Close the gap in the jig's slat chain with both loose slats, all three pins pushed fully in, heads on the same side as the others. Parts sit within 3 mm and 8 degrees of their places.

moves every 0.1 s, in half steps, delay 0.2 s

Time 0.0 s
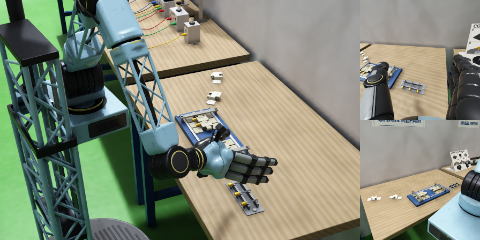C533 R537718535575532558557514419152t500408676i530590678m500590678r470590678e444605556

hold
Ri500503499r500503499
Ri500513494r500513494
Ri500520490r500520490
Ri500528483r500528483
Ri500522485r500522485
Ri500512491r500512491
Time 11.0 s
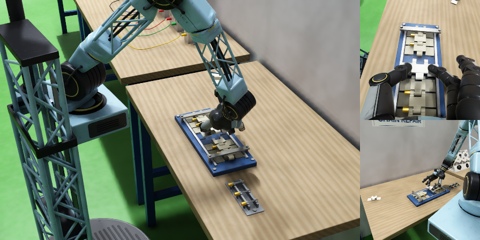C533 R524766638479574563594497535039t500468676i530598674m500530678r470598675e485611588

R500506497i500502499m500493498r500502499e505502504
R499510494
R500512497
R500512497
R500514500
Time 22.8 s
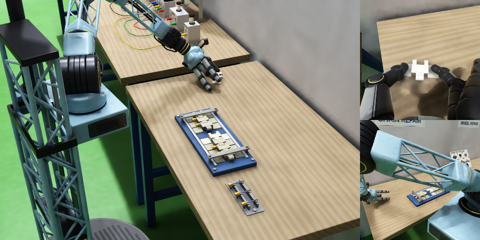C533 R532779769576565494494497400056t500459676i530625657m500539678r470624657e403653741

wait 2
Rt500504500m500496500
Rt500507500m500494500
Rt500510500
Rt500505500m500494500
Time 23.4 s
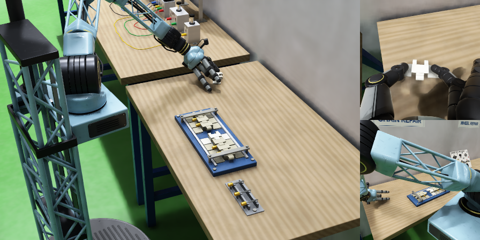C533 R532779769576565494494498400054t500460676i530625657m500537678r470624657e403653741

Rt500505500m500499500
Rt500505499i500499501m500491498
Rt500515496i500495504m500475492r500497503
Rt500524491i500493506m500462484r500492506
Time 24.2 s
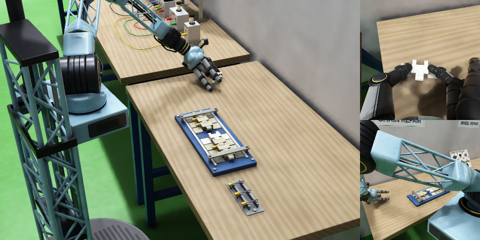C533 R532779769576565494494497400037t500469675i530618663m500529677r470618663e403653741

Rt500515496i500492505m500477493
R500486500t500514496i500492505m500479493r500492505
R501458498m500479494r500492505
R502424491503498500500t500513497i500494504m500480494r500492505
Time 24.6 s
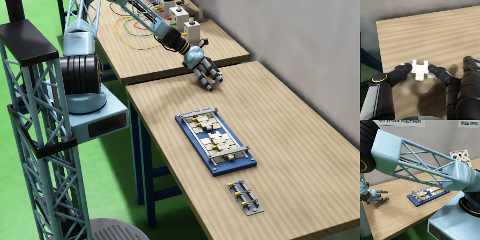C533 R532779769576565493494496400037t500469675i530608670m500530678r470614666e403653741

R499402479503494500500t500509498i500494503m500486496r500492505
R496406459502488501500t500510498i500496502m500484496r500492505
R493434434500478500500t500511497i500499500m500483495r500493503
R493462418500472500500t500513497i500498501m500481495r500496502
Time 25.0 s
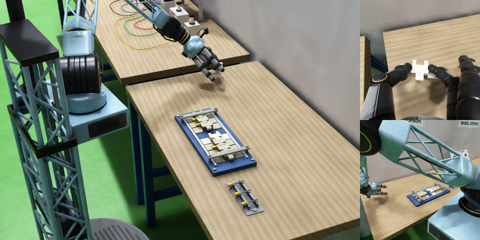C533 R532762766576565497498498400038t500468675i530600674m500530678r470603672e402640735

R488482420500472500500t500512497m500482495r500498501e398558520
R492490425500472500500i500497501r500496501e418576527
R495494428500472497500t500507498m500489497r500497501e446570524
R495496428500468497500t500505499i500498501m500491498r500497501e481552521
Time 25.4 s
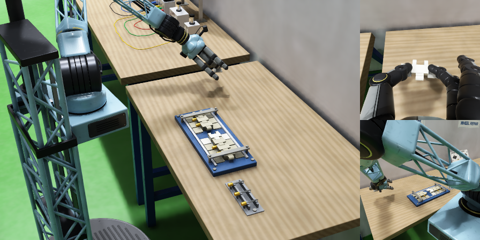C533 R530755750574566512518498402038t500469676i530598675m500530678r470598675e387640733

R496496424501464498500i500499500m500492498r500501500e517530518
R498498420500460500500t500506499m500490498e555504514
R506500424500460500500t500507498m500488497e589484509
R514500433500460500500t500509498m500487497r500499500e615488508
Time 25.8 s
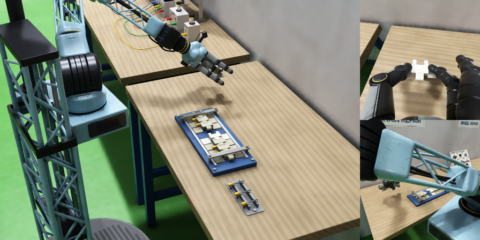C533 R528753735570565530542497409039t500468676i530595676m500530678r470595676e381650737

R518502438502460501500m500486496e625500511
R518502438502460501500i500499500e635508509
R514502433502460501500e641512501
R510502429502460501500t500508498m500487496
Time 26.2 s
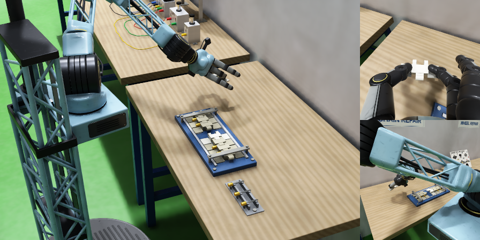C533 R530753721558565549567497425038t500468676i530595676m500530678r470595676e402650740

R506502426502460501500
R496502421500458503500m500488497
R482502412500456503500e647526470
R476502408502454501500e647534464
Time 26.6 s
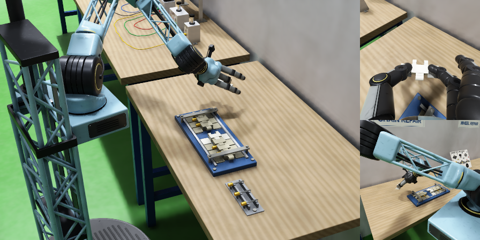C533 R531753707542565564585496448038t500468676i530594676m500530678r470595676e430653739

R476502408502452501500e644538455
R480502406500452503500e637542447
R486502403500452503500e633546439
R492504403500450503500e627524424
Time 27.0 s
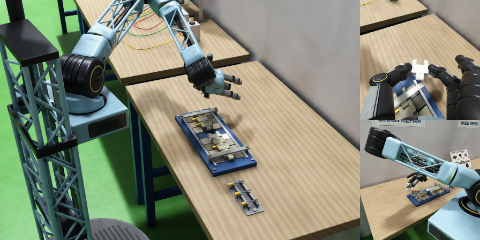C533 R525753688519565574598496479038t500468676i530594676m500530678r470595676e459659731

R497508399500452503500e618500410
R497512396500454503500t500507498e606494405
R494524399500458503500e593484403
R495542405499464502500e582466391
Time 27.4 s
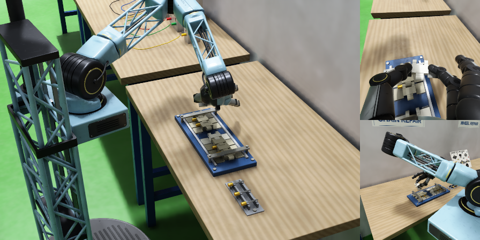C533 R522754667493565576599496513038t500468676i530594676m500530678r470595676e485664716

R497548422499474502500t500508498e564460398
R498546448e543468422
R498534473e523480454
R497516490e507490485
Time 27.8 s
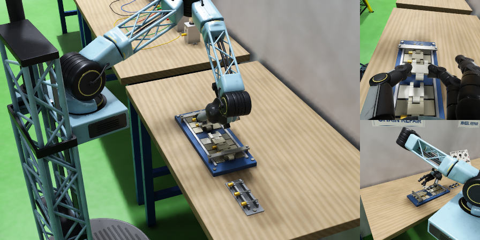C533 R521762649476564573594497534038t500468676i530594676m500530678r470595676e503659694

R501504498e498492499
Rt500507498m500490497e496496505
Rt500504499i500501500m500493498r500501500
R500500500498500499500t500503499i500506498m500495499r500505498
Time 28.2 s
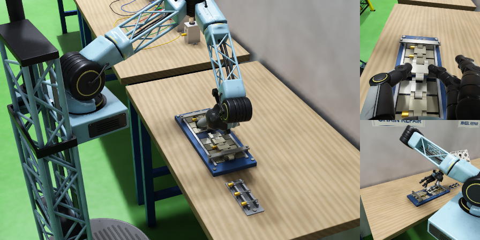C533 R520766647475564572594497535038t500468676i530594676m500530678r470595676e506656688

Ri500508497m500494498r500507496
Rt500504499i500507497m500493498r500507497
R500500497t500505499i500503498r500504498
Rt500506499i500499500m500492498r500500501
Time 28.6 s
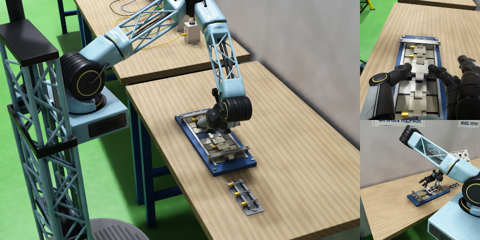C533 R520766647475565572594497535039t500468676i530601674m500530678r470600674e505656689

Ri500497501r500497501
R500502500500498500500i500497502r500497501
R501508498500496500500i500497502e504492488
R501512498i500498501r500498501e506486479
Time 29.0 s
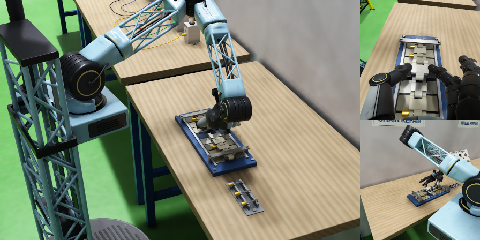C533 R520766647475565572594497535039t500468676i530600673m500530678r470601674e506656688

R500512497m500491498e506484479
R498512499i500499500m500492498r500498501e505486481
R500512500r500499500e503486482
R500514500t500506498m500490497r500499501e503486480
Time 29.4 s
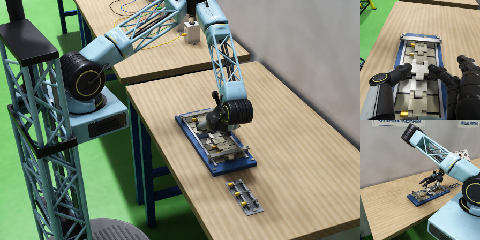C533 R520768647474565571593497536039t500468676i530598675m500530678r470598674e507654685

R500514500t500505499m500493499e506488476
R501514498i500502499m500492498r500501499e505494484
R500514500i500501500r500501499e505502494
R500512500i500501499m500492498
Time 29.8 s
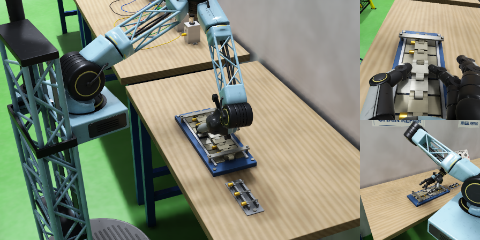C533 R520772647474565572593497536039t500468676i530597675m500531678r470598675e508652681

R500510500i500502499r500502499
R500508500r500502499
Ri500501500m500491498
Rt500504499i500499501m500493499r500499500
